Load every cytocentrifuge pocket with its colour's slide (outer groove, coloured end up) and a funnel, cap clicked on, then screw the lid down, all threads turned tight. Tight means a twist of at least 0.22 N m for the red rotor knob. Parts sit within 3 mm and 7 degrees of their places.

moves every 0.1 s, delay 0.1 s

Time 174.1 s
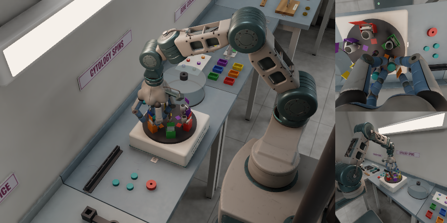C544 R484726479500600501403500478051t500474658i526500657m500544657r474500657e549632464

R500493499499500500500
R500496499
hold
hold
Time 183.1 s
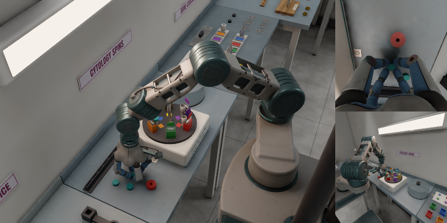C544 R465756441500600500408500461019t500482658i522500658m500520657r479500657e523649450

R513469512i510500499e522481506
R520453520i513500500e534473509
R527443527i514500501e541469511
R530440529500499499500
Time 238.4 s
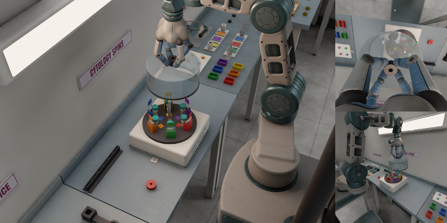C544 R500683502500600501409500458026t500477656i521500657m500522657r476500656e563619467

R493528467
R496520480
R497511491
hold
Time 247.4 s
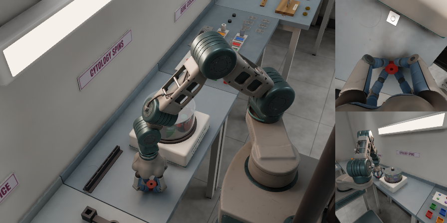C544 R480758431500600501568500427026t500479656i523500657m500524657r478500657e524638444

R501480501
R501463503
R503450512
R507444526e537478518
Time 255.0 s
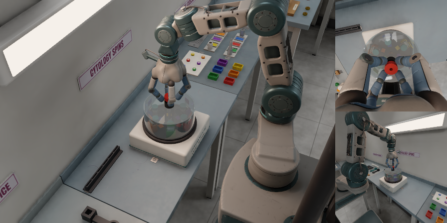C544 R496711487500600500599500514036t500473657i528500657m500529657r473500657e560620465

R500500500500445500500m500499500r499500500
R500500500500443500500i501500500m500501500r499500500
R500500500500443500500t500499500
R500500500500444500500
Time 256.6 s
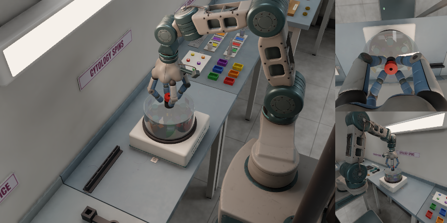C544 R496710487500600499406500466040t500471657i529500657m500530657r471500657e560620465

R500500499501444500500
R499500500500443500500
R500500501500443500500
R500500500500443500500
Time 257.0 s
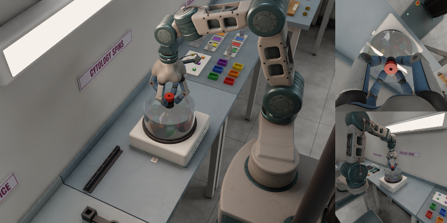C544 R496710487500600499462500408040t500471657i529500657m500530657r471500657e560620465

R500500499500444500500
R500500500500444500500
R500500500501443500500e502503499
R500500500501446500500
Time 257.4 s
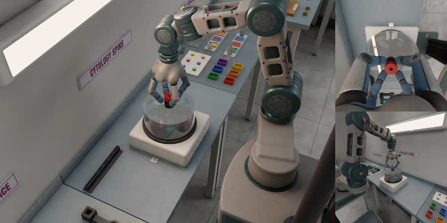C544 R496710487500600500542500409040t500471657i529500657m500530657r471500657e560620465

R501499500500460500500
R500500500500475500500
R500500500500489500500
hold
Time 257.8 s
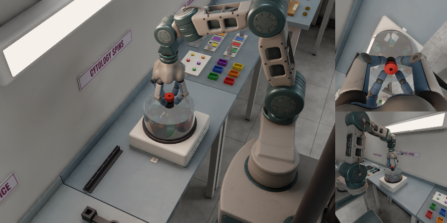C544 R496710487501600500580500440040t500471657i529500657m500530657r471500657e560621465

hold
R499500500500500500500
Rt500505500i495500500m500496500r505500500
R500500500500501500500
R500500500500502500500m500496500r505500500
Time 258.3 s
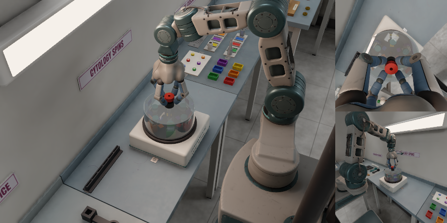C544 R496710486500600500582500442038t500472657i529500657m500529657r472500657e560621465

R500500500500504500500t500499500m500496500r505500500
R500500500500507500500t500499500i501500500m500496500r501500500
R501501500500514500500t500501499i498500499m500499499r502500499
R500501500500523500500t500508497i489500496m500491496r510500495
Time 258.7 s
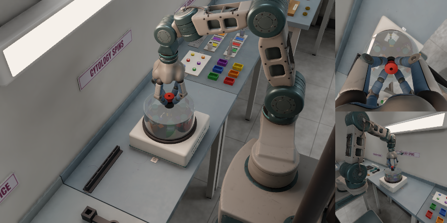C544 R496710486500600500577500436032t500474658i526500658m500525658r475500658e560621465

R500500500500537500500t500512495i482500492m500485492r518500491
R500500500500550500500t500515493i477500488m500479489r523500488
R500499500500556500500i478500489m500480490
R500499500500557500500t500513494r521500489
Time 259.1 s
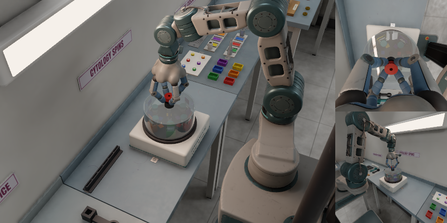C544 R496711487500600500538500407026t500477656i523500657m500522656r478500657e560620465

R501499500500557500500
R501499500500557500500e502504501
R501499500500557500500
R501499500500556500500
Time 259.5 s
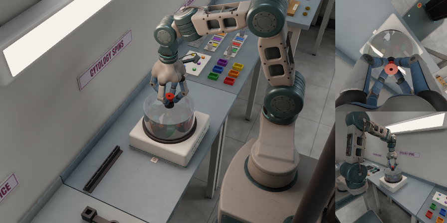C544 R496711487500600500448500414026t500477656i523500657m500522656r478500657e560620465

R500499500500556500500
R501499499500557500500
R501499499500557500500
R500499499500557500500
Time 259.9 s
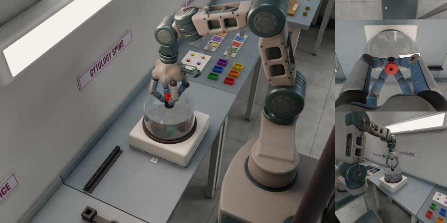C544 R496711487500600500402500480026t500477656i523500657m500522656r478500657e560621465

R500499499500557500500
R500499499500557500500
R500499499500556500500
R500499499500556500500
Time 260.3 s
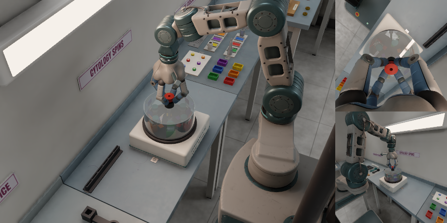C544 R496711487500600500419500559026t500477656i523500657m500522656r478500657e560620465

R500499499500557500500e502503500
R500499499500557501500
R500499499500557501500
R500499499500557500500
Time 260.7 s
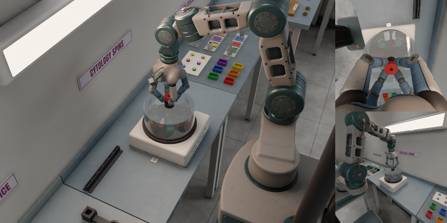C544 R496711487499600500489500599026t500477656i523500657m500522656r478500657e560621465

R500499500500557500500
R500499500500556500500
R500499500500556500500
R500499500500557500500
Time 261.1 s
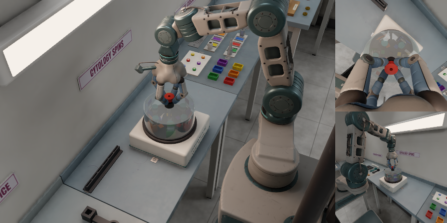C544 R496711487500600500557500582026t500477656i523500657m500522656r478500657e560620465

R500499500500557500500i478501489m499481491r521501490
R500499500500554500500i478501489r521501490
R500499500500541500500i478501489r521501490e503502500
R500499500500525500500i478501488r521501489
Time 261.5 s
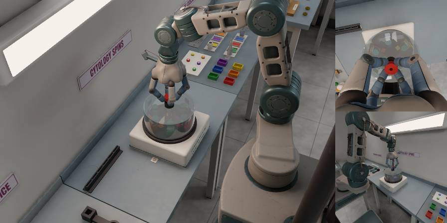C544 R496711487500600500600500508026t500477656i523500657m500522656r478500657e560620465

R500499500500511500500i478501489r521501489
R500499500500504500500i478501489m499482491r521501489
R500499500t500508497i485501492m499488494r514502493
Ri485502492m499488494r514502493
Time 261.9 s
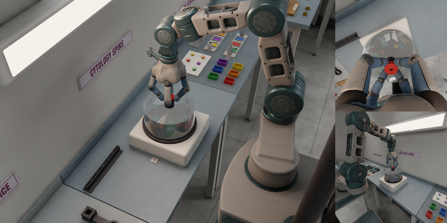C544 R496711486500600500600500491026t500477656i523500657m500522656r478500657e560620465

Ri484502493m499488495r514502493
Ri484502492m499488494r515502493
Ri484502492m499488494r515502493
R500499500i484502492m499488494r515502493
Ri484502492m499488494r515502493
Ri484502492m499488494r515502493
Ri484502492m499488494r515502493
Ri484502492r515502493
R500498500500499500500t500504499i492501497m500494498r507501497
R500498500500498500500t500499500i501500500m500500501r500500501
R500499500500497500500t500498500i502500500m500502500r498500500
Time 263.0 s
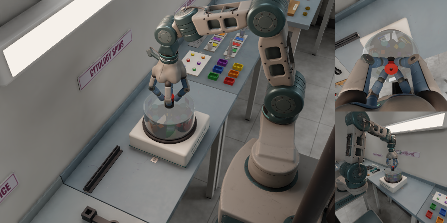C544 R496711487500600500600500493028t500476657i524500657m500523656r477500657e560620465

R500499500500496500500t500497500i503500500m500503500r497500500
R500500500500490500500
R500500500500482500500
R500500500500470500500t500499500i501500500m500501500r497500500
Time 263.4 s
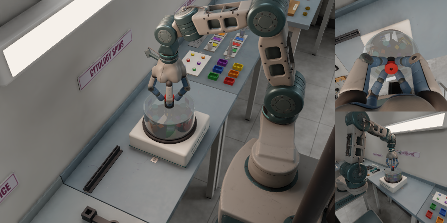C544 R496710487500600500600500500033t500473657i527500657m500526657r474500658e560620465

R500500500500456500500t500498500i502500500m500502500
R500500500500447500500
R500500500500443500500m500502500r498500500
R500500500500443500500
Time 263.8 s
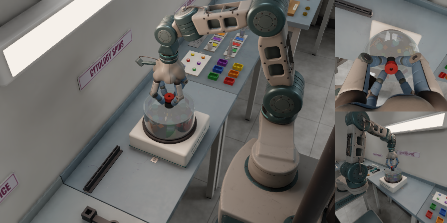C544 R496711487500600500577500564037t500471657i528500657m500528657r472500658e560620465

R500500500500443500500
R500500500500443500500
R500500500500443500500
R500500500500444500500e502503500
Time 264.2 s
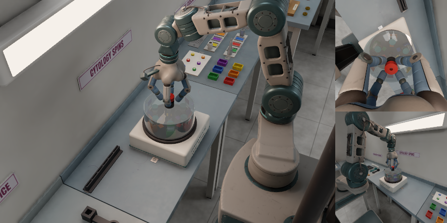C544 R496711487500600500504500600039t500471657i529500657m500529657r471500658e560620465

R500500500500444500500
R500499500500443500500
R499500500500443500500
R500500500500444500500
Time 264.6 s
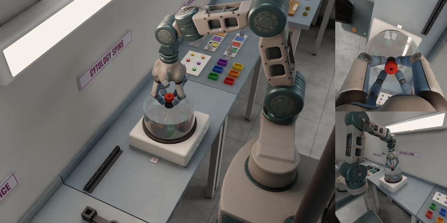C544 R496710487500600500429500571039t500471657i529500657m500529657r470500658e560620465

R501500500500444500500
R500500500500443500500
R499500500500443500500
R499500500500443500500
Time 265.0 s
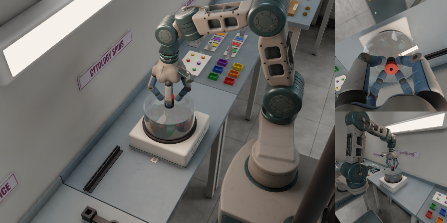C544 R496711487500600500400500507039t500471657i529500657m500529657r470500658e560620465

R500500499500443500500
R500500499501443500500
R500500500501444500500e501504500
R500500500500444500500
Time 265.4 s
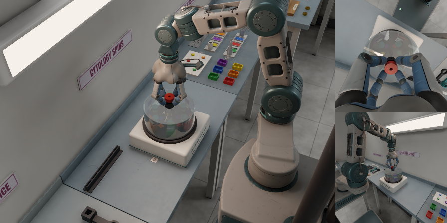C544 R496711486500600500435500424039t500471657i529500657m500529657r470500658e560620465

R501500500500444500500
R500500500500443500500
R500500500500443500500
R500499500500443500500
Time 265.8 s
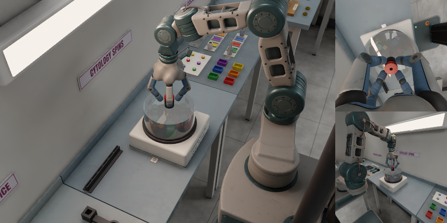C544 R496711486500600500512500401039t500471657i529500657m500529657r470500658e560621465

R500499500501443500500
R500500500501452500500
R500500500500468500500
R500500500500483500500
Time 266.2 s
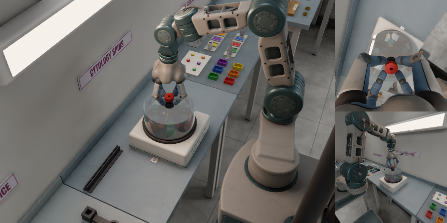C544 R496710487500600500576500435039t500471657i529500657m500529657r470500658e560620465

hold
R500500499500499500500
hold
hold
hold
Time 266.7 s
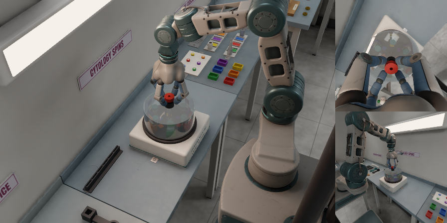C544 R496710486500600500582500442039t500471657i529500657m500529657r470500658e560620465

R500500500500501500500t500504501i496500501m500496501r505500500
R500500500500502500500
R500500500500504500500t500504500i495500500m500496500r505500500
R500500500500507500500t500506500i499500500m500495500r505500500
R500500500500514500500t500501500m500499500r506500500
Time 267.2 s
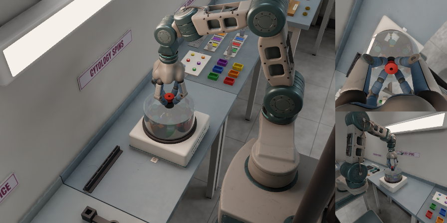C544 R496710486500600500579500439032t500475658i526500658m500526658r475500658e560620465

R500500500500523500500t500504498i493500497m500494497r506500497
R501500500500537500500t500509495i484500493m500486493r513500493
R501500500500550500500t500514493i477500489m500479490r519500490e501504501
R500500500500556500500t500515493i477500489m500479490r521500489
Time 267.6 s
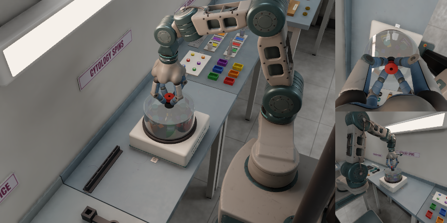C544 R496711486500600500555500417028t500476657i524500657m500523657r477500657e560620465

R501499500500557500500
R500499500500557500500i478500489
R500499500500557500500
R501499500500556500500
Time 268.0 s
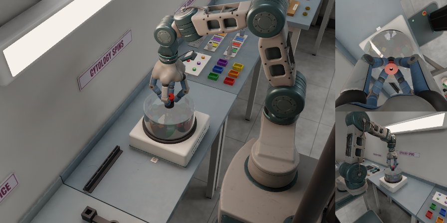C544 R496711487500600500467500406026t500477657i523500657m500522657r478500657e560621465

R500499499500556500500
R500499499500557500500
R500499499500557500500
R500499499500557500500
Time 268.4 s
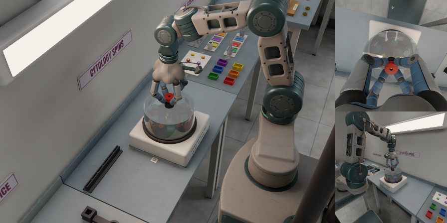C544 R496711487500600500408500460026t500477657i523500657m500522657r478500657e560620465

R500499499500557500500e502502500
R500499499500557500500
R500499499500556500500
R499499499500556500500
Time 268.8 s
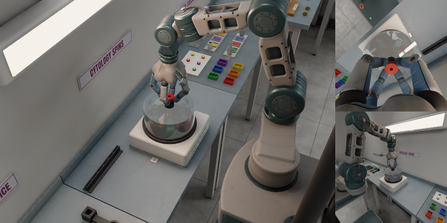C544 R496711487500600500405500532026t500477657i523500657m500522657r478500657e560621465

R499499499500557500500
R499499499500557501500
R499499499500556501500
R499499499500556500500
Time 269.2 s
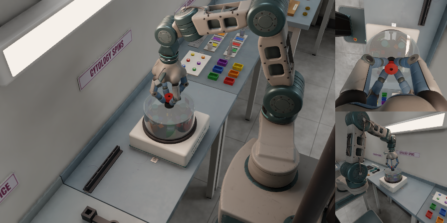C544 R496711487500600500468500595026t500477657i523500657m500522657r478500657e560620465

R499499499500557500500e501503500
R499499499500557500500
R499499500500557501500
R499499500500557500500
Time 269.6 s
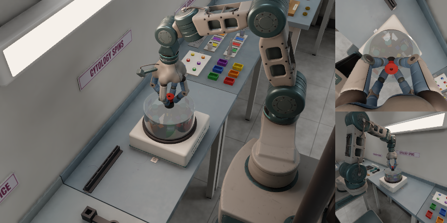C544 R496711487500600500548500588026t500477657i523500657m500522657r478500657e560621465

R499499500500557500500
R499499500500557500500
R499499500500554500500
R500499500500540500500
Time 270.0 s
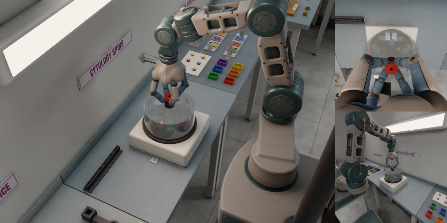C544 R496711486500600500597500524026t500477657i523500657m500522657r478500657e560620465

R500499500500525500500
R500499500500512500500
hold
hold
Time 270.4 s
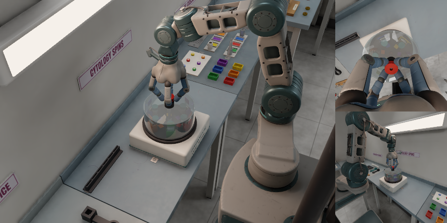C544 R496711486500600500600500492026t500477657i523500657m500522657r478500657e560620465

R500499500500498500500t500510495i483499492m501485492r516499492
R500499500500497500500t500503499i494500498m500495498r505500498
R500499500500496501500t500499500i501500500m500501500r499500500
R500499500500494501500t500497500i503500500m500503500r497500500
